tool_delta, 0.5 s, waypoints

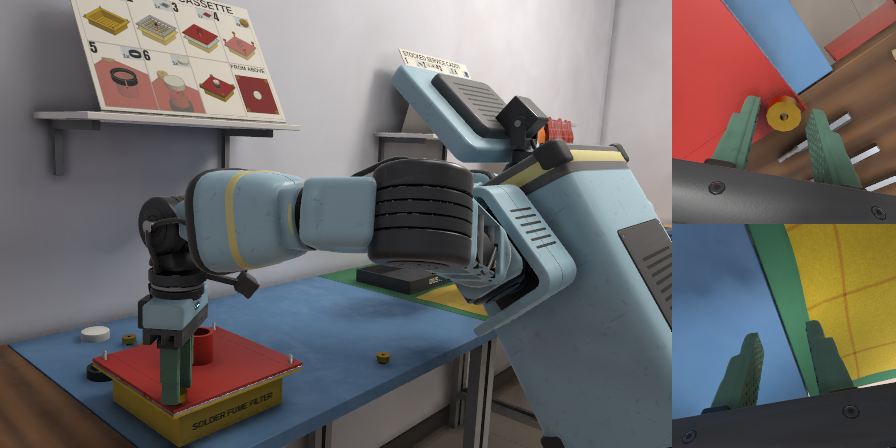R 294 320 1350, 1 100 0, 73 -1 68, 35. L -189 315 663, -1 100 -1, -4 -1 -100, 39. Base. Camera 410, 1 15 99, 100 -4 0

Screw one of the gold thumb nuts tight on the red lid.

R500500500 L500500505500500500497 B500500500
